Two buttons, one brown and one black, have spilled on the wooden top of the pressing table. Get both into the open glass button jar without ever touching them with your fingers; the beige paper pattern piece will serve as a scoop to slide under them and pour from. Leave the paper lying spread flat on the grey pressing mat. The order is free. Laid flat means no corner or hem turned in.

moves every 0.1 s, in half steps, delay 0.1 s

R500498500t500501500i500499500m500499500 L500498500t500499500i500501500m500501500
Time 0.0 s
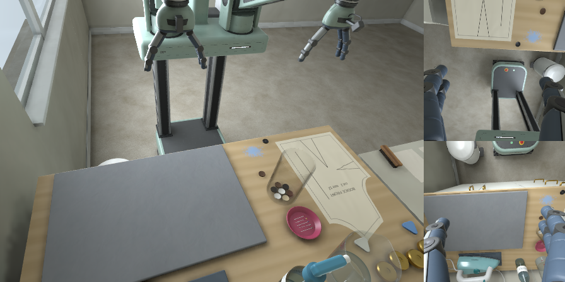C546 R485584399500600500595500531126t500425646i512574647m488574647e481533422 L596584431500600500405500469126t500575645i512426647m488426647e587533452

R511502496498498499500t500503501i500498501m500498501 L501504496500502500500t500488500i500512500m500512500
R527508489496498499500t500513504i500490503m500490503 L504514493500506500500i500512500m500512500
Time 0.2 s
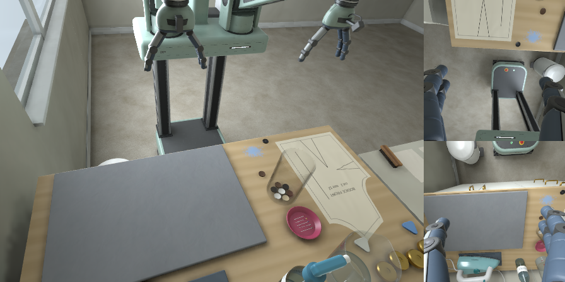C546 R485584399500600500595500531126t500426646i512573647m488573647e481533422 L596584431500600500405500469126t500574646i512427647m488427647e587533452

R557520475491494495500t500505502i500496501m500496501 L508536481500514500500t500489500i500511500m500511500
R590530461485490493500t500513504i500490503m500490503 L514558467500524500500t500493499i500511499m500511499
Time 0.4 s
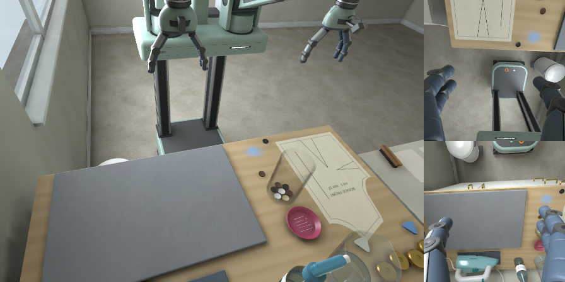C546 R489585398501600498595500532117t500433648i512567649m488567649e484534421 L597586430500600501404500472108t500563646i512438647m488438647e587535451

R617540447481488489500t500499499i500501499m500501499 L520580454500532500500t500494500i500511500m500511500
R637546439478486489500t500508501i500494501m500494501 L525596445500538500500t500494500i500511500m500511500
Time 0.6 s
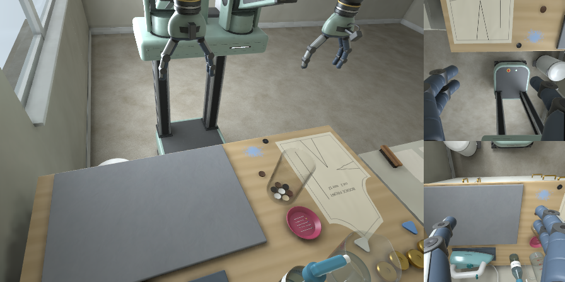C546 R495587395503600495594499535112t500436649i512565649m488565649e486535421 L598590428500600501403500477100t500560646i512443647m488443647e588537450

R643550437476486488500t500496498i500503499m500503499 L527606439500542500500t500494500i500512500m500512500
R648550436476484488500t500492497i500506498m500506498 L527612437498546499500t500493500i500512500m500512500
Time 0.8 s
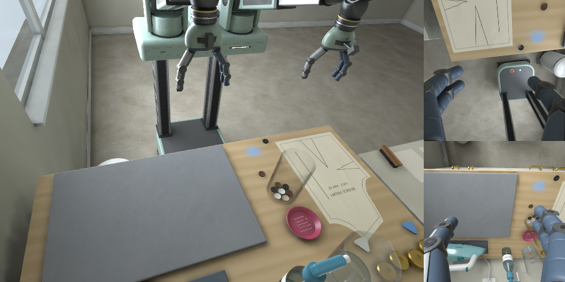C546 R507591389506599489592499538109t500438649i512564649m488564649e494539419 L600598423500600501401500488090t500557646i512450647m488450647e589543446

R648550436475484487500 L527612437497546500500t500492500i500512500m500512500
R649550434475484487500i500504498m500504498 L526612438497546500500t500491500i500512500m500512500
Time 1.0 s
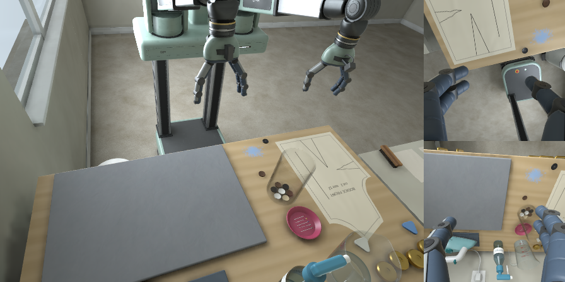C546 R519596384510598483591499542118t500432647i512568648m488568648e502542417 L602608418500600501400500501079t500553646i512457647m488457647e591551441

R648550436475484487500 L527612439498546499500t500491500i500512500m500512500
R648550436475484487500 L528614438498546499500t500491500i500505500m500505500
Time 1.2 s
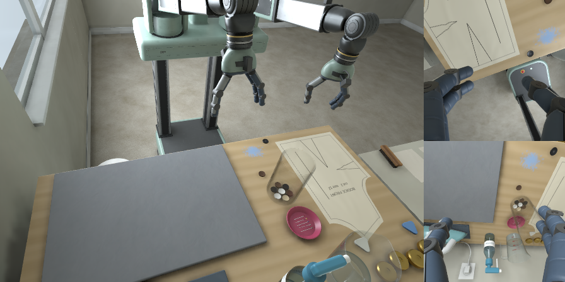C546 R531600378514596476588499547124t500429646i512570647m488570647e510547415 L604617413500600500401500514067t500547646i512464647m488464647e594558436

R646552434475484487500 L527614437498546499500t500491500i500505500m500505500
R646554434476486488500 L527612437500546500500t500489500i500503500m500503500
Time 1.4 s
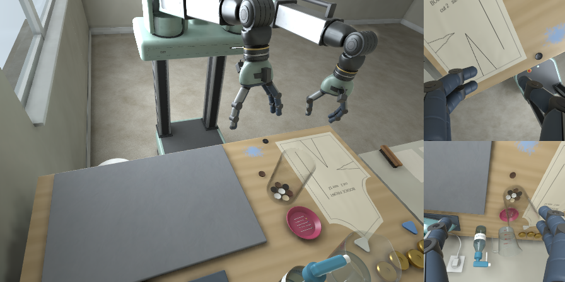C546 R546605371519593469586499552125t500428646i512570647m488570647e523553412 L607629406500600500405500530056t500541646i512468647m488468647e597570429

R642560439481488489500 L524606440500544500500t500499500i500501500m500501500
R634566445485492490500 L523598444500540500500t500492498i500509498m500509498
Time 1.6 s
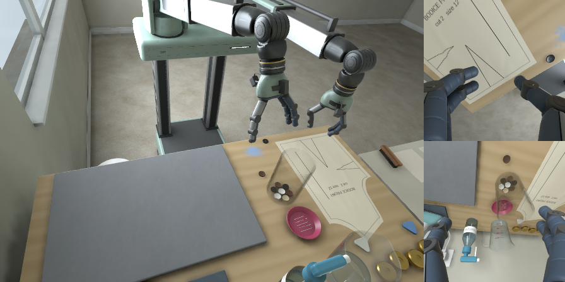C546 R555609367522591466584500554125t500428646i512570647m488570647e527556410 L609636402500600501408500540049t500536646i512470647m488470647e598574426

R612562456490494494500 L519582456497532500500t500495500i500501500m500501500
R584552468 L514560467497524500500t500495500
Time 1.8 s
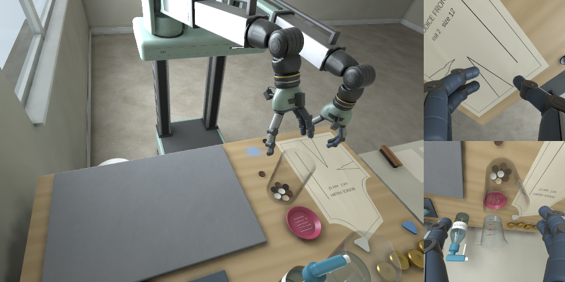C546 R566614363525589463583500556125t500428646i512570647m488570647e535561407 L611645397500600501413499550044t500534645i512473646m488473646e600581421

R552534481 L508534481t500495500i500502500m500502500
R528516492 L503516490498508499500t500499500i500499500m500499500
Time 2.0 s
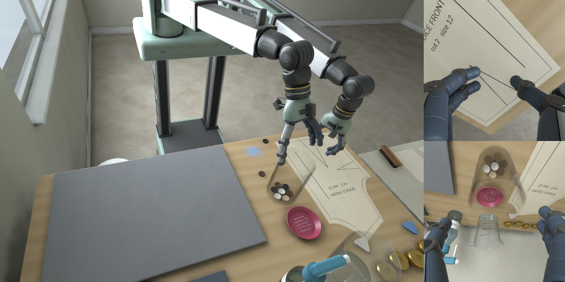C546 R573619360526589462582500557125t500428646i512570647m488570647e542566404 L612650395500600500417500556042t500531645i512472647m488472647e601586418

Li500499500m500499500
hold
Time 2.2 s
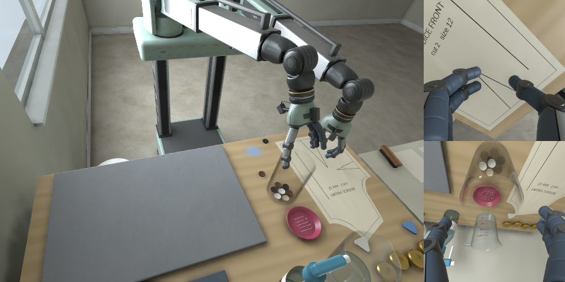C546 R575620359526588461582500557125t500428646i512570647m488570647e545568404 L612651394500600500418500557039t500529645i512473646m488473646e602588417

L499498502500500500500
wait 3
R497496500 L499494502
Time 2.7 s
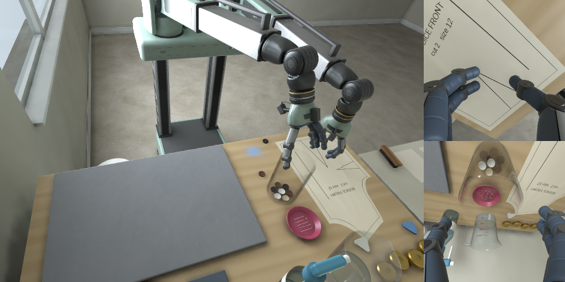C546 R576620359526588461582500557125t500428646i512570647m488570647e545568403 L612651394500600500418500557041t500530645i512472646m488472646e602588417

hold
hold
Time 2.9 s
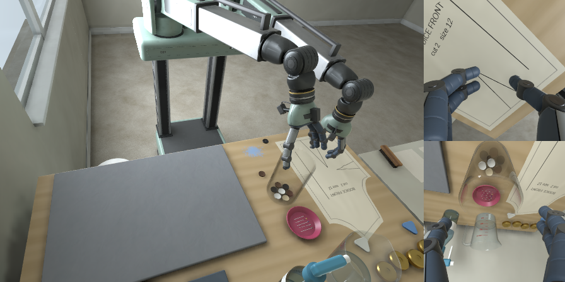C546 R576620359526588461582500557125t500428646i512570647m488570647e545568403 L612651394500600500418500557041t500530645i512472646m488472646e602588417

hold
R499500502t500501500i500499500m500499500
R497512503t500505500i500495500m500495500 L499508502
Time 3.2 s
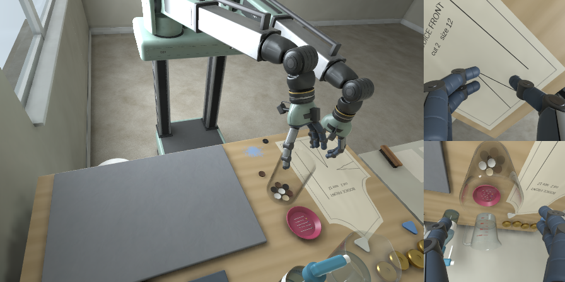C546 R575620359526588461582500557124t500429646i512570647m488570647e545568403 L612651394500600500418500557041t500530645i512472646m488472646e602588417

R496528502 L497520503
R493550502502500501500t500502500i500501500m500501500 L495540503
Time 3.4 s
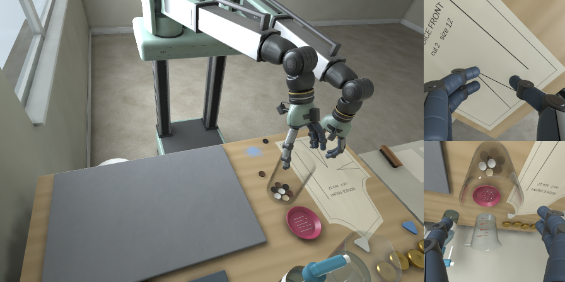C546 R575621359526588461582500557119t500431646i512567647m488567647e545568403 L612651394500600500418500557041t500530645i512472646m488472646e602588417

R492564504t500507501i500495501m500495501 L493554505
R492564504t500501500i500499500m500499500 L493554505
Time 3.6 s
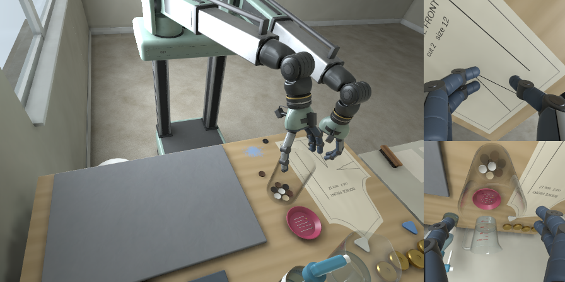C546 R575625359526589462582500557118t500433646i512568647m488568647e545571404 L612655394500600500418500557041t500530645i512472646m488472646e602591418

R493554505502502501500t500507502i500492502m500492502 L496544505
R496534502t500497499i500501499m500501499 L497526503
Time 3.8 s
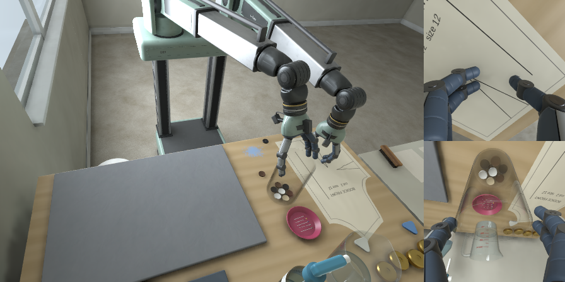C546 R574631360526589462582500557111t500436646i512564647m488564647e544576404 L611660395500600500418500557041t500530645i512472646m488472646e601595418

Rt500506501i500495501m500495501
Rt500497499i500503499m500503499
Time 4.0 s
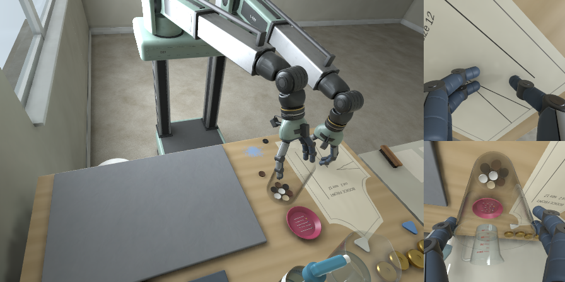C546 R574634360525589462583500556109t500437647i512563648m488563648e544580404 L611662395500600500418500557041t500530645i512472646m488472646e601598418

Rt500497499
hold
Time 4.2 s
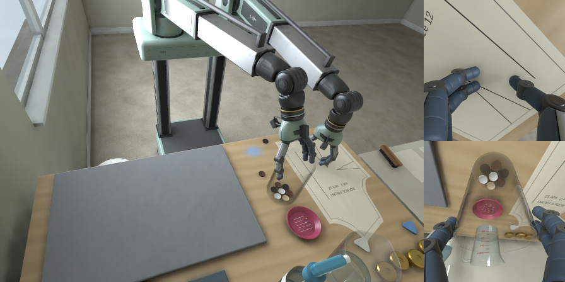C546 R574634360525589462583500556108t500437647i512563648m488563648e544580404 L611662395500600500418500557041t500530645i512472646m488472646e601598418

hold
Rt500506499i500496499m500496499 L500500500
L500504500
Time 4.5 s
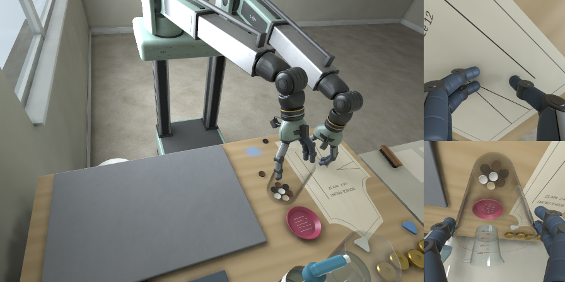C546 R574634360525589462583500556114t500434646i512565647m488565647e544580404 L611662395500600500418500557041t500530645i512472646m488472646e601598418

Rt500505500i500496500m500496500 L500508500
Rt500502500i500495500m500495500 L497512500
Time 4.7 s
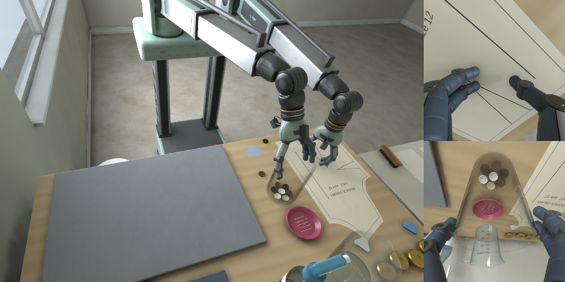C546 R574634360525589462583500556105t500439645i512561647m488561647e544580404 L611663395500600500418500557041t500530645i512472646m488472646e601598418

Ri500494500m500494500 L497512500
Rt500498500 L497512500
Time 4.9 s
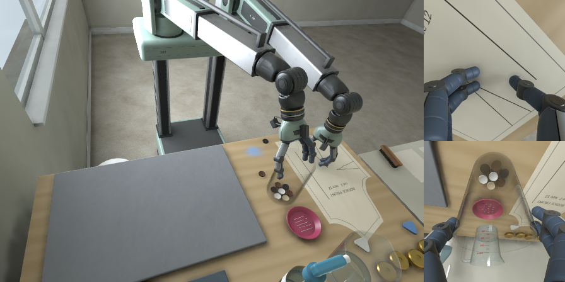C546 R574634360525589462583500556102t500440645i512560647m488560647e544580404 L611664395500600500418500557041t500530645i512472646m488472646e601599418

Rt500496500i500495500m500495500 L500512500
Ri500494500m500494500 L500512500
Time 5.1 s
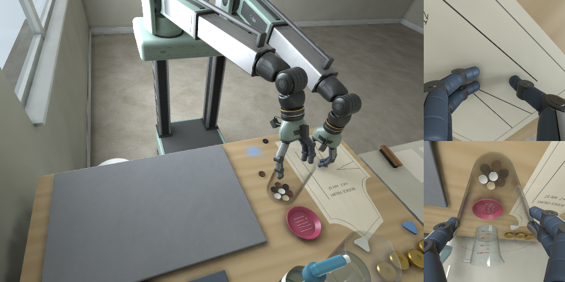C546 R574634360525589462583500556099t500440646i512556646m488556646e544580404 L611665395500600500418500557041t500530645i512472646m488472646e601601418

Rt500500501i500499500m500499500 L500512500
Rt500511501i500494501m500494501 L499498502
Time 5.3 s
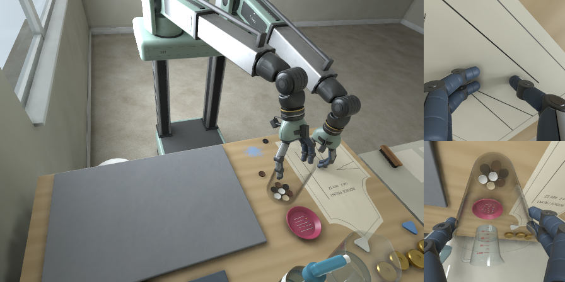C546 R574634360525589462583500556099t500437646i512553646m488553646e544580404 L611666395500600500418500557041t500530645i512472646m488472646e601601418

Rt500523501i500486501m500486501
Rt500533498i500477499m500477499 Li500499500
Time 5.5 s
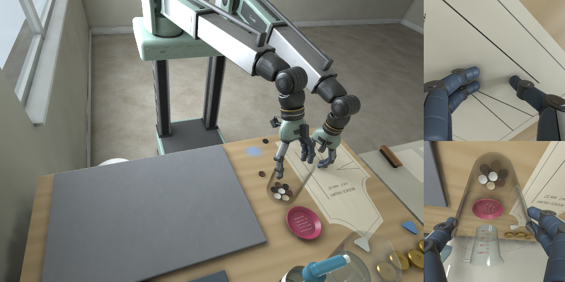C546 R574634360525589462583500556094t500442646i512553647m488553647e544580404 L611666395500600500418500557042t500530645i512472646m488472646e601601418

Ri500475499m500475499 Lm500499500
Rt500531497i500472498m500472498 Lm500499501
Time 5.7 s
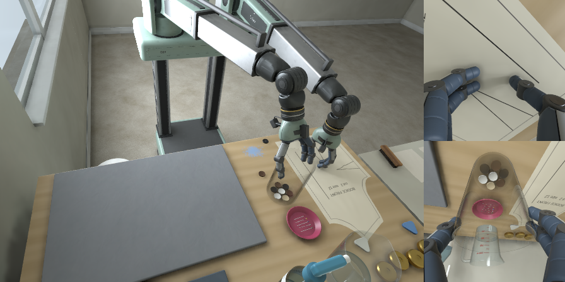C546 R574634360525589462583500556091t500445646i512553647m488553647e544580404 L611666395500600500418500557042t500530645i512471646m488472646e601601418

hold
Rt500532497i500471498m500471498
R496496499
R490492499 Lm500499500
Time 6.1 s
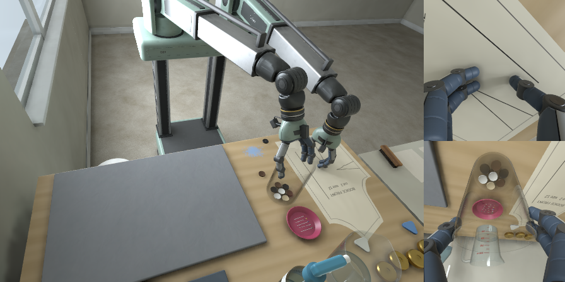C546 R574634360525589462583500556091t500445646i512553647m488553647e544580404 L611666395500600500418500557042t500530645i512471646m488471647e601601418

R472492493
R455492488 Lm500498500
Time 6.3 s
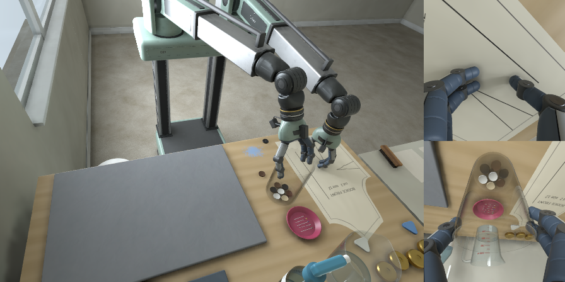C546 R573634360525589462583500556091t500445646i512553647m488553647e544580403 L611666395500600500418500557042t500530645i512471646m488472647e601601418

R442492485
R439494486
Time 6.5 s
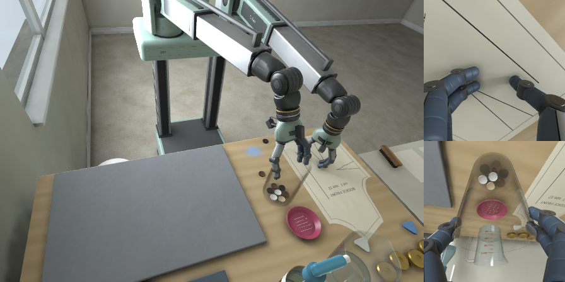C546 R568634358525589462583500556091t500445646i512553647m488553647e539580402 L611666395500600500418500557042t500530645i512471646m488471647e601601418

R453496497
R470496514
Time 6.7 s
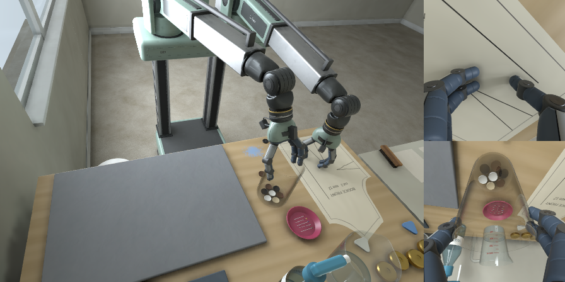C546 R564634357525589462583500556091t500445646i512553647m488553647e537580402 L611666395500600500418500557042t500530645i512471646m488471647e601601418

R484496531
R493496543
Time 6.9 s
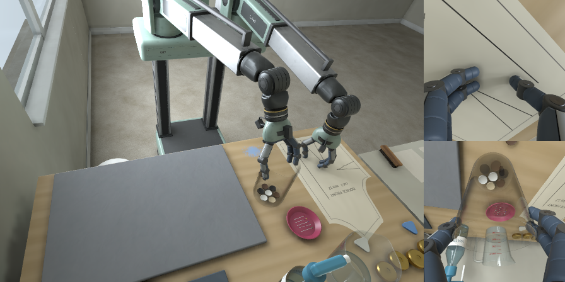C546 R562634358525589462583500556091t500445646i512553647m488553647e534580402 L611666395500600500418500557042t500530645i512471646m488471646e601601418

R495496553
R496496561
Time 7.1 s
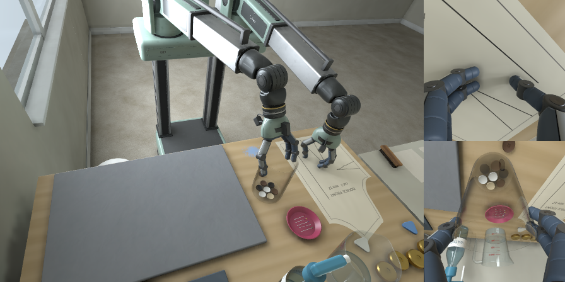C546 R562634362525589462583500556091t500445646i512553647m488553647e533580406 L611666395500600500418500557042t500530645i512471646m488471646e601601418

R496496567
R495496571
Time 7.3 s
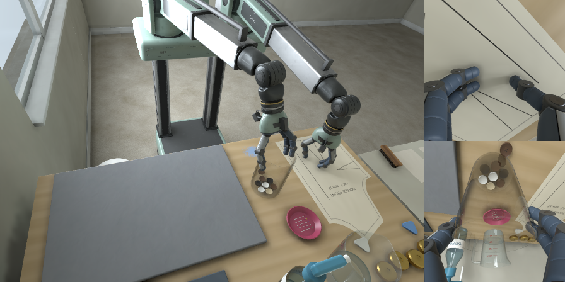C546 R561634368525589462583500556091t500445646i512553647m488553647e532580413 L611666395500600500418500557042t500530645i512471646m488471646e601601418

R497494573
R497494573
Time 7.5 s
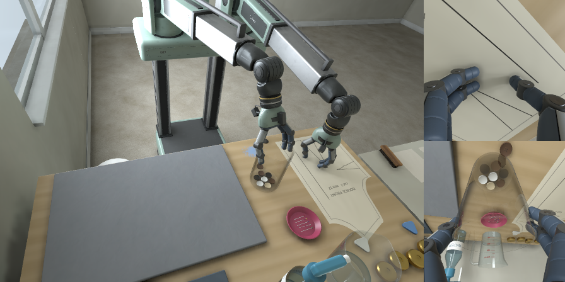C546 R561634373525589462583500556091t500445646i512553647m488553647e532580415 L611666395500600500418500557042t500530645i512471646m488471646e601601418

R497496573
R497496573
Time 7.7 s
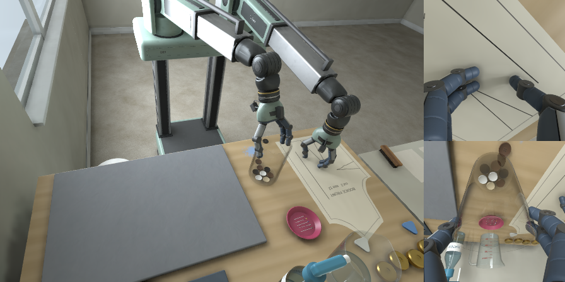C546 R561634379525589462583500556091t500445646i512553647m488553647e531580421 L611666395500600500418500557042t500530645i512471646m488471646e601601418

R495496569 Lm500499501
R494496563
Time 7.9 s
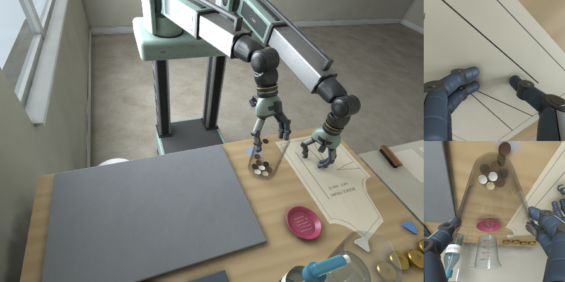C546 R560634386525589462583500556091t500445646i512553647m488553647e530580429 L611666395500600500418500557042t500530645i512471646m488471647e601601418

R496496551
R498496537
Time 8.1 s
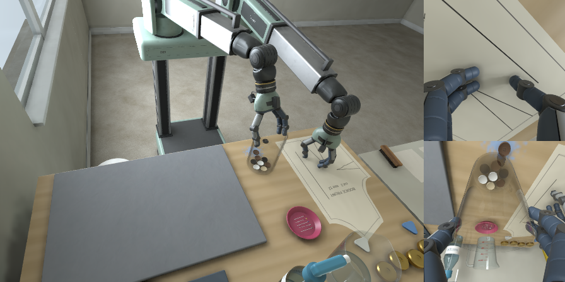C546 R560634390525589462583501556091t500445646i512553647m488553647e530580432 L611666395500600500418500557042t500530645i512471646m488471647e601601418

R499496523
hold
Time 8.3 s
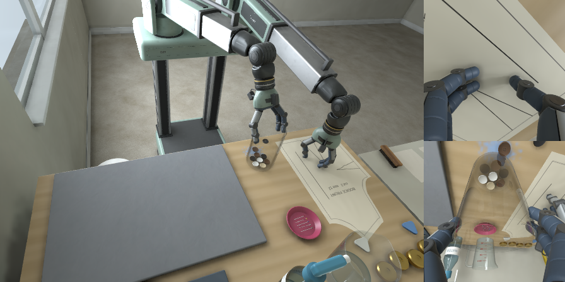C546 R560634393525589462583500556091t500445646i512553647m488553647e529580436 L611666395500600500418500557042t500530645i512471646m488471647e601601418

Lm500499500
hold
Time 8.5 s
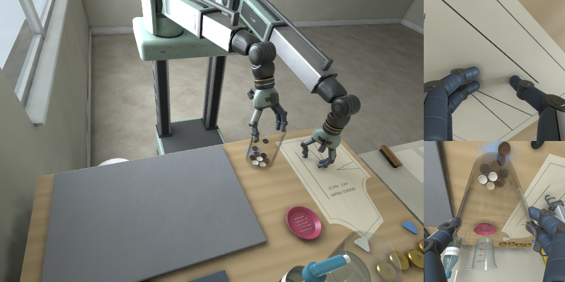C546 R560634393525589462583500556091t500445646i512553647m488553647e529580436 L611666395500600500418500557042t500530645i512471646m488471647e601601418

hold
R497486503 L500500500
R497474510 L500502500
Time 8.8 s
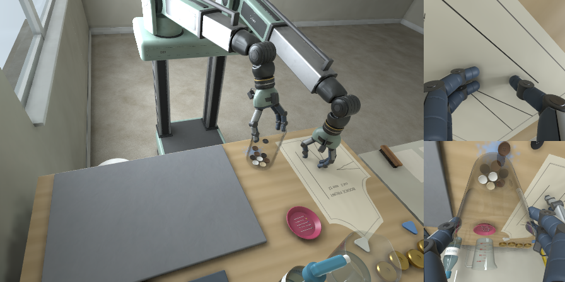C546 R560634393525589462583500556091t500445646i512553647m488553647e529580436 L611666395500600500418500557042t500530645i512471646m488471647e601601418

R493458528502498501500
R493450549504496501500 L499502502
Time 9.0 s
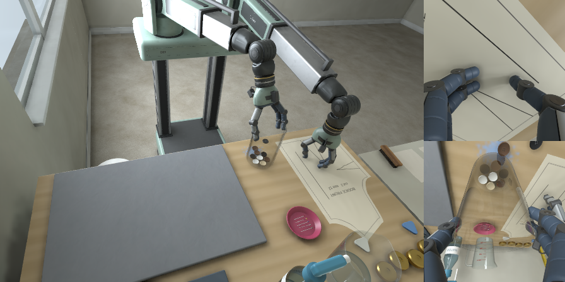C546 R560631395525589462583500556091t500445646i512553647m488553647e529577437 L611666395500600500418500557042t500530645i512471646m488471647e601601418

R492450582509494502500 L497502500500498500500m500498500
R493460609516490503500 L493500496500494500500
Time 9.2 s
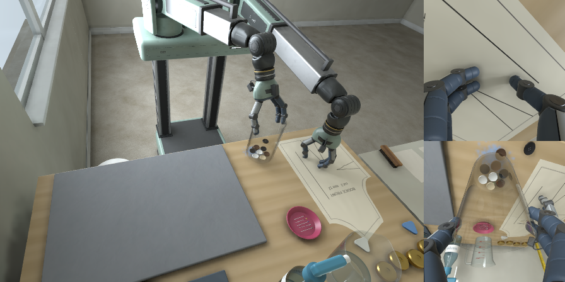C546 R559628398525590464582500557091t500445646i512553647m488553647e529576439 L611666395500600500418500557042t500530645i512471646m488471647e601601418

R492472631519488505500 L479502491500484500500
R494484641522486505500 L464502480500474500500
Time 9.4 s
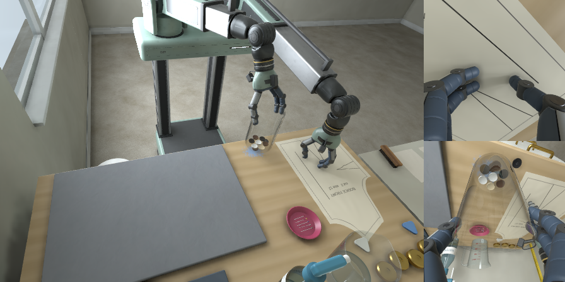C546 R559625408525591468580498559091t500445646i512553647m488553647e527572444 L611666395500600500417500556042t500530645i512471646m488471646e601601418

R494496638522486505500 L449502473500464500500
R496512630520488504500 L439502470500456500500m500499501
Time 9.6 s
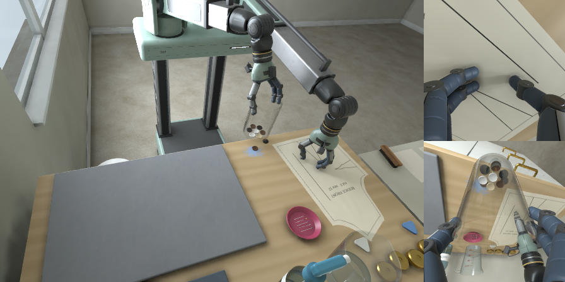C546 R558624419525593474578496562091t500445646i512553647m488553647e526570451 L608666393500600500413500549042t500530645i512470646m488471646e599601417

R496544601515490504500 L431502471499452502500
R498580574510494503500 L428502474499454502500t500501501i500501501
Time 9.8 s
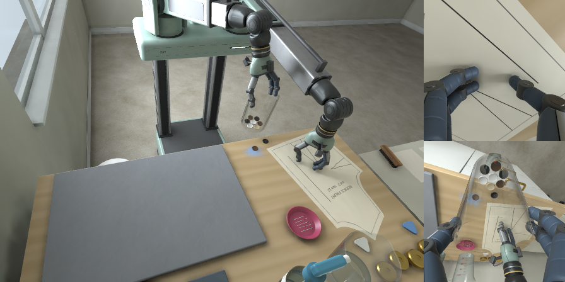C546 R558627432525595481576493565091t500445646i512553647m488553647e525571461 L602666390501600500406501535042t500529645i512470646m488470647e593601414

R500612544 L436502480500460503500
R501632524504498501500 L449502486502468501500i500501500m500501500
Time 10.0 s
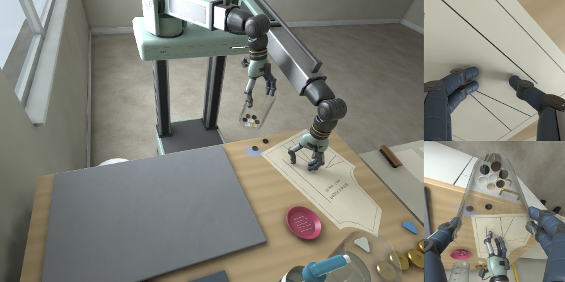C546 R558635437524596483575493566091t500445646i512553647m488553647e525578464 L596666388501600500403501523043t500530646i512470647m488469647e588601412

R501642514 L466502490
R501646511
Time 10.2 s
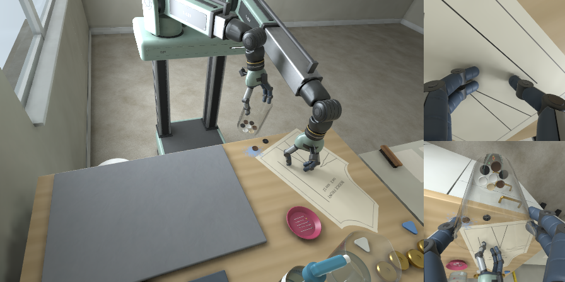C546 R558647438524596484575492566091t500445646i512553647m488553647e525587464 L593666387500600500401500516042t500530646i512471647m488470647e585601411

R501638508 Lm500502500
R503626505
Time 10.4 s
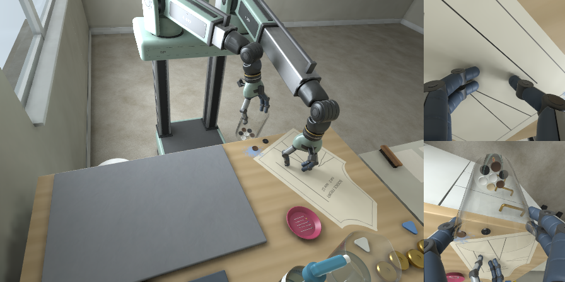C546 R559657438524596485575492566091t500445646i512553647m488553647e526592465 L592666387500600500401500515042t500530646i512471647m488470647e585601411

R504598498
R505570491 Lt500501500
